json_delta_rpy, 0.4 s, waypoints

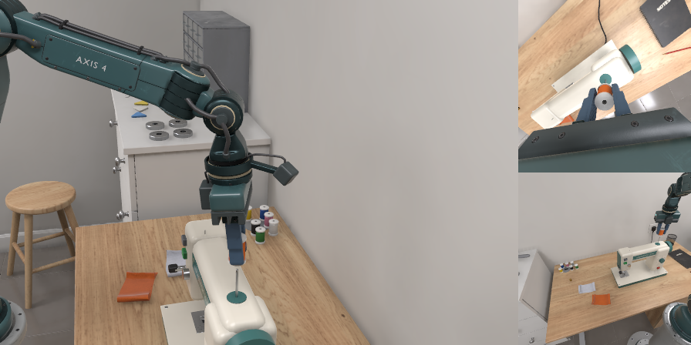R 206 -389 345, 4 -10 -99, -92 -40 0, 26. Camera -417 -744 784, 81 42 -40, 47 -88 3

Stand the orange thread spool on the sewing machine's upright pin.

{"arm": {"position": {"x": 1.4, "y": -1.2, "z": -8.7}, "grip": 0.19}}
